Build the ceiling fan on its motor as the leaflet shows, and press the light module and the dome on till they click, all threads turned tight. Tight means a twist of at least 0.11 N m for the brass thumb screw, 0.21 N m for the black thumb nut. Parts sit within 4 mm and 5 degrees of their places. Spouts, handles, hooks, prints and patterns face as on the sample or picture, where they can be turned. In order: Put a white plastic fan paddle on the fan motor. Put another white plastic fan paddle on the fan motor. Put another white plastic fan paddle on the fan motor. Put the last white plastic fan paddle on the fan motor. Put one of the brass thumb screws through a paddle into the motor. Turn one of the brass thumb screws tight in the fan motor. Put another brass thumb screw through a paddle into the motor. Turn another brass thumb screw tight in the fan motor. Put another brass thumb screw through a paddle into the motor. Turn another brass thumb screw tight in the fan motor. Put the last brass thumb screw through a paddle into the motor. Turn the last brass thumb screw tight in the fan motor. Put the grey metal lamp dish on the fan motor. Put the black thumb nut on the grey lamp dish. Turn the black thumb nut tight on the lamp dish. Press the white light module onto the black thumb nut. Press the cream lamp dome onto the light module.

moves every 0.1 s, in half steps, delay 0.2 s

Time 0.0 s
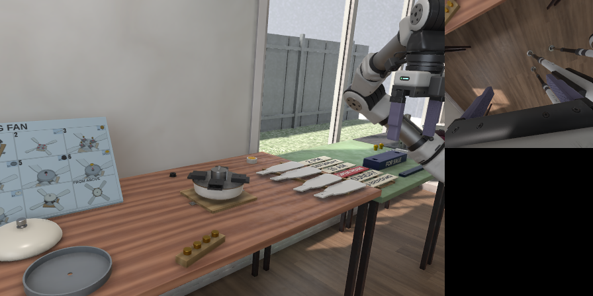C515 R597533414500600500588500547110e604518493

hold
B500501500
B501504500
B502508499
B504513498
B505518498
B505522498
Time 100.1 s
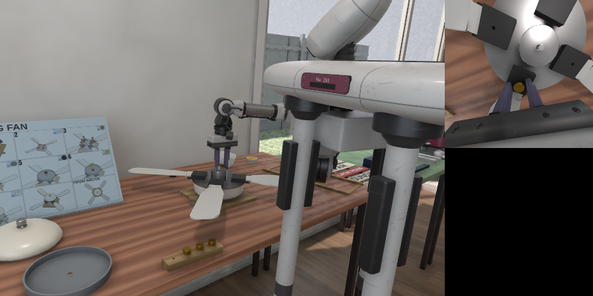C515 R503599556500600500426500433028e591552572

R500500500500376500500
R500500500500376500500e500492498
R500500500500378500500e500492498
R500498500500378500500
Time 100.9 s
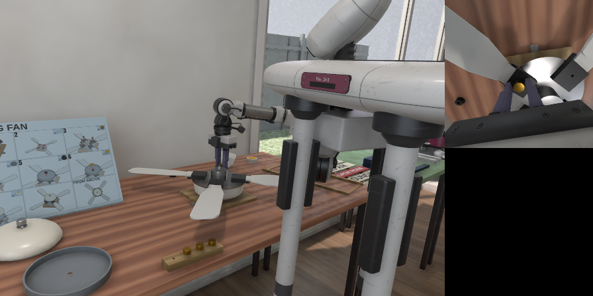C515 R503599556501600500575499434028e590554573

R500500500500378500500e502506502
R500500500500376500500e502498500
R500500500500378500500e500500500
R500500500500378500500e502494498
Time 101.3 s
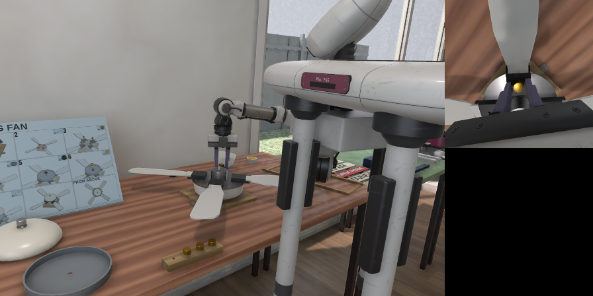C515 R503598556500600500598500517028e590554573

R498500500498386500500e502492498
R500500500500426500500
hold
R500500500500496500500
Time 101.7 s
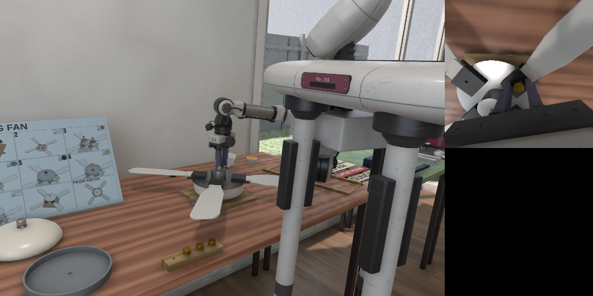C515 R503598556500600500553500585028e590553572

hold
R500500500500500500484
R500500500500502500500
R500500500500510500500
R500500500500552500500
R500500500500596500500
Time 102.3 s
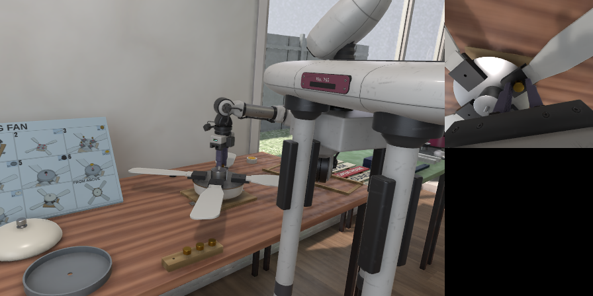C515 R503599556500600500549500587028e590553572

R500500500500618500500
R500500500500622500500
R500500500500622500500
R500500500500622500500
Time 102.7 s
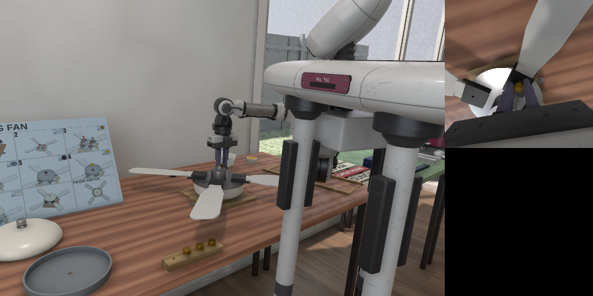C515 R503599556500600500589500546020e591548571

R500500500500622500500e502484494
R500500500500622500500e500494498
R500500500500622500500e498506502
R500500500500622500500e500496498
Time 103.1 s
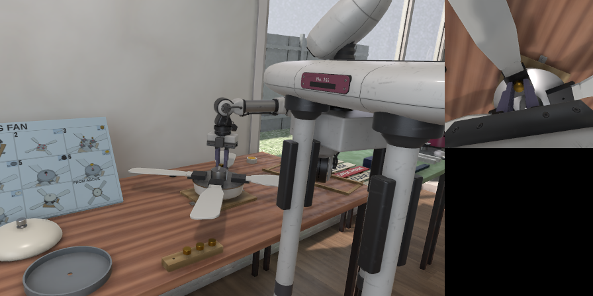C515 R503599556500600500591500459020e592541568

R500500500500622500500e498506502
R500500500500624500500
R500500500500624500500e500500500
R500500500500622500500e500500500
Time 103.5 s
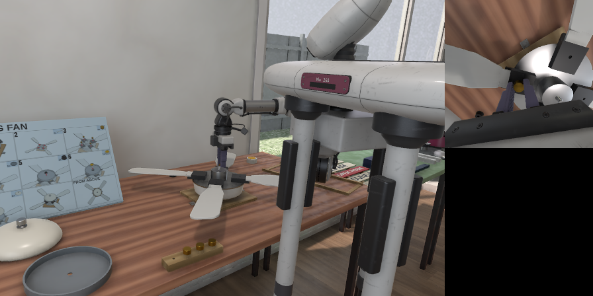C515 R503599556500600500525500403020e592541569

R500500500500622500500e500506502
R500500500500622500500e500496498
R500500500500622500500e500504502
R500500500500624500500e500494498
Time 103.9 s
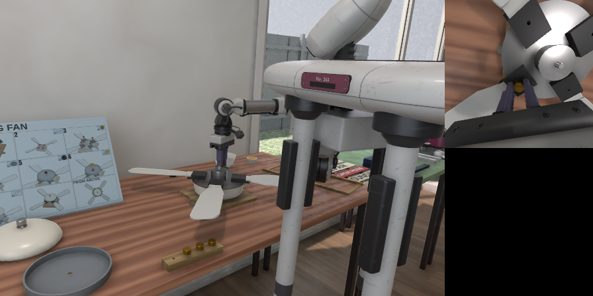C515 R503599555500600500440500420020e592541568

R500500500500624500500e500504502
R500500500500622500500e500496498
R500500500500622500500e500504502
R500500500500614500510e500502500
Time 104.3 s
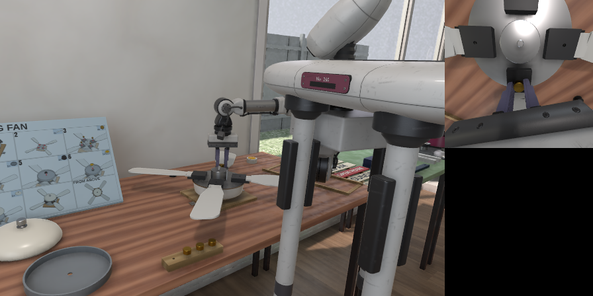C515 R503599555500600500400500498020e592540568

R500500502500574500508
R500500500500522500500
R500500500500456500500
R500502500500404500500
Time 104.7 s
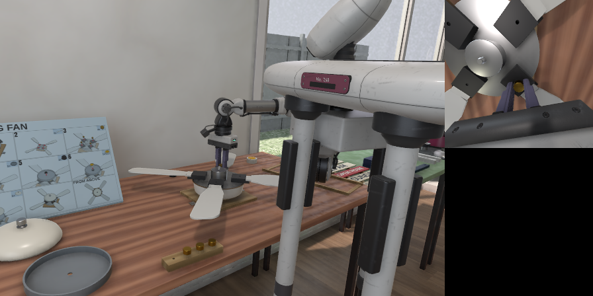C515 R503599555500600500426500567020e592540568

R500502500500382500500
R500500500500378500500e495548516
R500500500500378500500
R500500502500378500500
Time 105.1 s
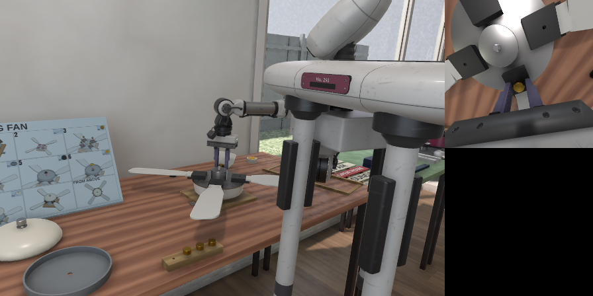C515 R503599555500600500402500518028e592545570

R500500502500378500500
R500500500500378500500e500508502
R500500498500378500500
R500498500500378500500e500498500
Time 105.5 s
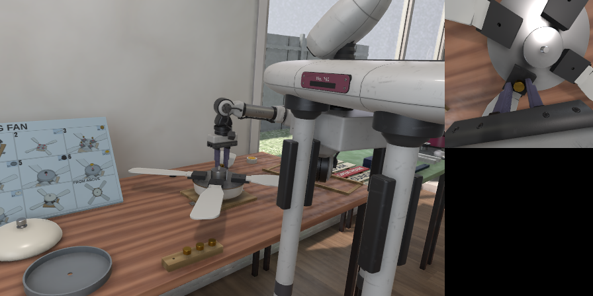C515 R503599556500600500424500435028e590554573

R500500500500376500500e500492498
R502500500500378500500e500494498
R500500500500378500500e502492498
R500500500498378500500
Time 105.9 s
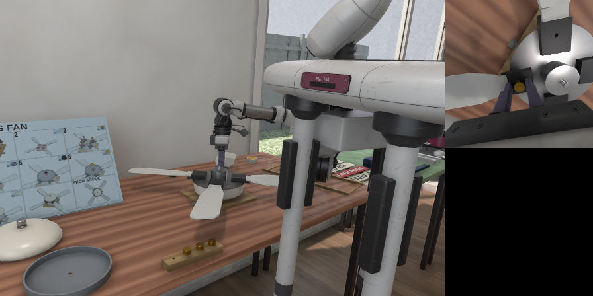C515 R503599556500600500504500400028e590554573

R500500500500378500500e502498500
R500500500500376500500e502498500
R500500500500376500500e500508502
R500500500498378500500e498496498
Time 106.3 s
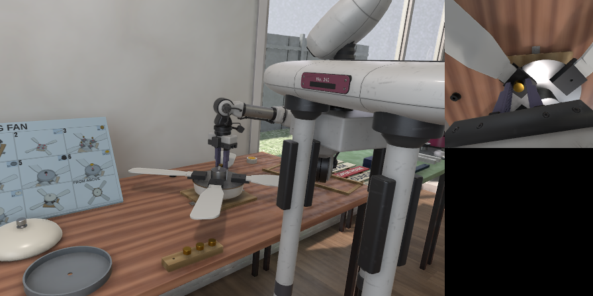C515 R503599556500600500581500441028e590554573

R500500500500378500500
R500500500500378500500e502498500
R498502500500378500500e500498500
R500500502500386500500
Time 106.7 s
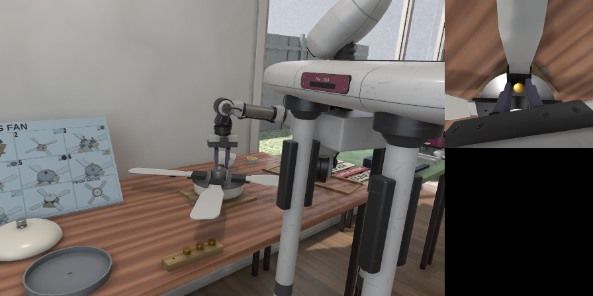C515 R503599556500600500596500526028e590554573

R500500500500426500500
hold
hold
hold
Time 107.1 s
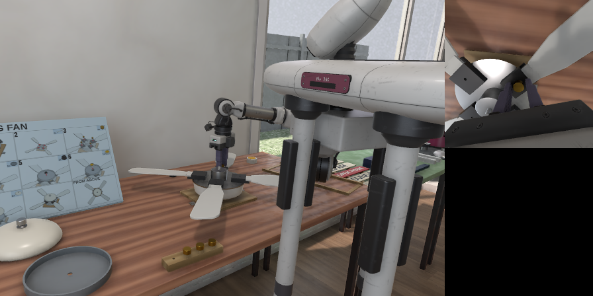C515 R503599556500600500552500585028e590556573

R502500500500502500484
R500500500500510500500
R500500500500550500500
R500500500500596500500
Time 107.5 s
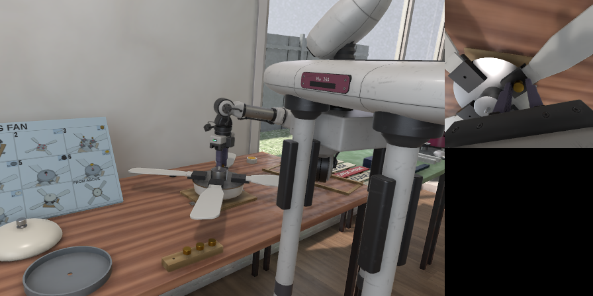C515 R503599556500600500552500586028e590556573

R500500500500618500500
R500500500500622500500e509454488
R500500500500622500500
R500500500500622500490
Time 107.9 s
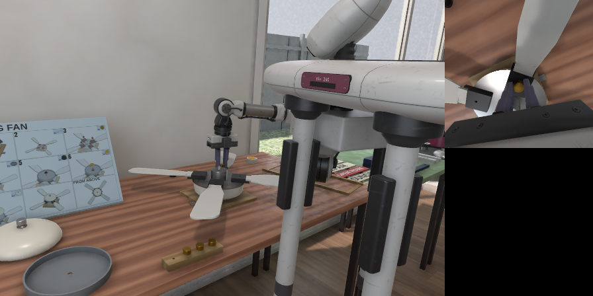C515 R503599556500600500594500534020e591551572

R500500500500622500500
R500500500500622500500e502482494
R500500500500622500500e500490496
R500500500500624500500e498502500
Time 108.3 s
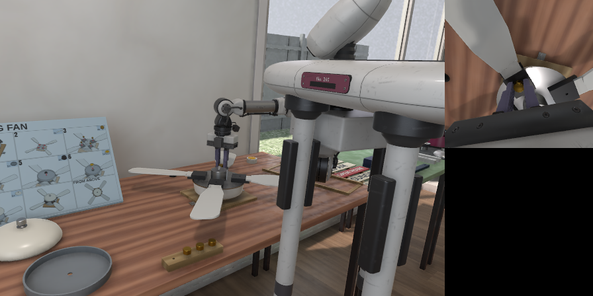C515 R503599556500600500585500448020e592541569

R500500500500624500500e500498498
R500500500500622500500e498508502
R500500500500622500500e500498500
R500500500500622500500e498504502
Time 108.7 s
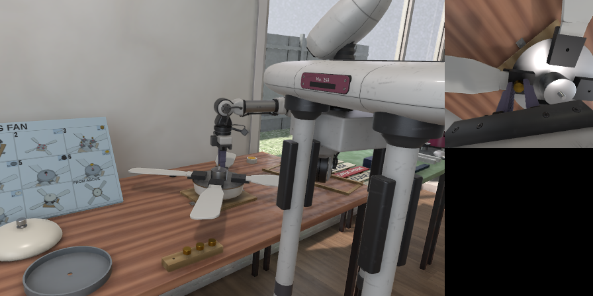C515 R503599556500600500512500401020e592540568

R500500500500622500500e500496498
R500500500500622500500e500506502
R500500500500624500500e500496498
R500500500500622500500e500506502
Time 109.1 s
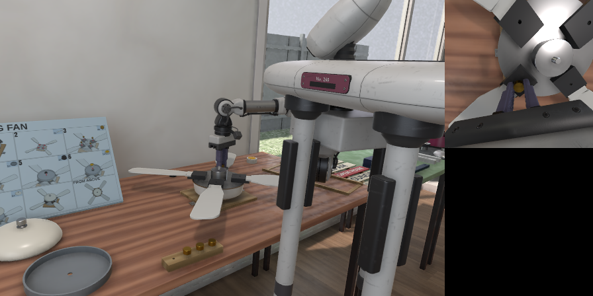C515 R503599555500600500430500429020e592541568

R500500500500622500500e500496498
R500500500500622500500e500506502
R500500500500624500500e500496498
R500500500500616500510
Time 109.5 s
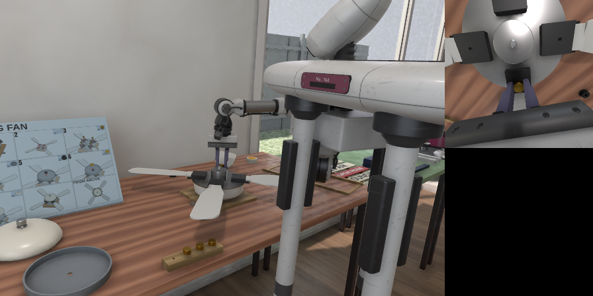C515 R503599555500600500401500510020e592541568

R500500500500574500508
R500500500500520500500
R500500500500456500500
R500500500500406500500e497542516
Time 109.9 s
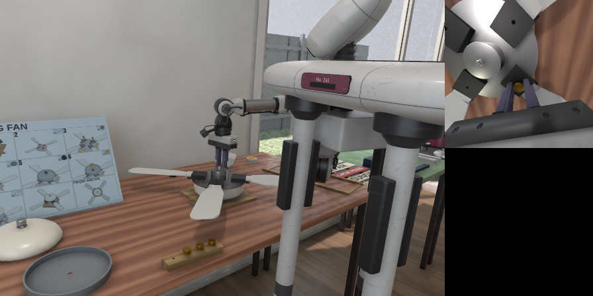C515 R503599555500600500428500569028e592537567

R500500500500382500500
R500500502500378500500
R500500500500378500500
R500500500500378500500
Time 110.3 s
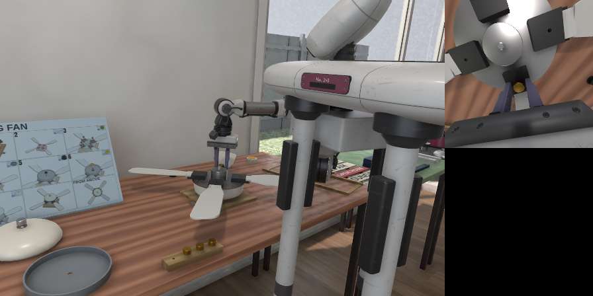C515 R503599556500600500400500509028e592544570

R500500500500378500500
R500500500500378500500
R500500500500378500500e496506502
R500500500500376500500
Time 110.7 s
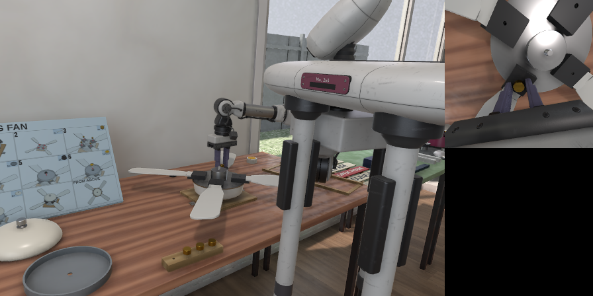C515 R503599556500600500431500428028e591552572

R500500500500376500500e502496500
R500500500500378500500e502498500
R502498500500378500500e498502500
R500500500500378500500e500494498
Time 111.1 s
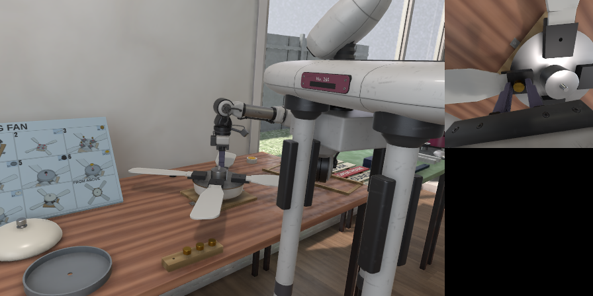C515 R503599556500600500514500401028e590554573

R500500500500378500500
R500500500500378500500e502500500
R500500500498378500500e504498500
R500500500500378500500
